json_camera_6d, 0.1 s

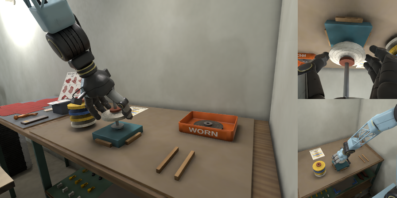R -130 50 587, 32 75 58, -83 -7 55, 105, tips 0 -66 176, 30 74 179, 0 62 177, -30 67 178. Base. Camera 278, -7 -97 -22
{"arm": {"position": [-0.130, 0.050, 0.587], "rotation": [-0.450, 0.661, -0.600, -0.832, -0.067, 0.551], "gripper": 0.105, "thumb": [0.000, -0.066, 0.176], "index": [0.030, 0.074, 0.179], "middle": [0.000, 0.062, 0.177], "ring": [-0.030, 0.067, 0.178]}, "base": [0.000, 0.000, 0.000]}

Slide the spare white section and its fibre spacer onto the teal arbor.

{"arm": {"position": [-0.129, 0.065, 0.590], "rotation": [-0.445, 0.676, -0.587, -0.832, -0.070, 0.550], "gripper": 0.089, "thumb": [0.000, -0.058, 0.177], "index": [0.030, 0.074, 0.179], "middle": [0.000, 0.051, 0.178], "ring": [-0.030, 0.067, 0.179]}, "base": [0.000, 0.000, 0.000]}
